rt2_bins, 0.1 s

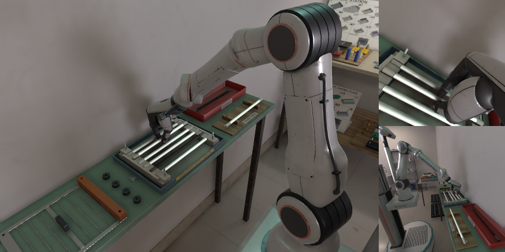R 635 -117 904, 4 -1 -100, 100 -9 4, 0, tips 21 54 176, 23 81 178, 9 63 89, -14 60 80, -31 59 72. Base. Camera 2 470 1570, 53 -62 -58, -77 -64 -2

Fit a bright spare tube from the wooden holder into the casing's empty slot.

0 128 128 128 128 128 125 254 128 128 128 128 128 128 128 128 128 128 128 128 128 128 128 128 128 128
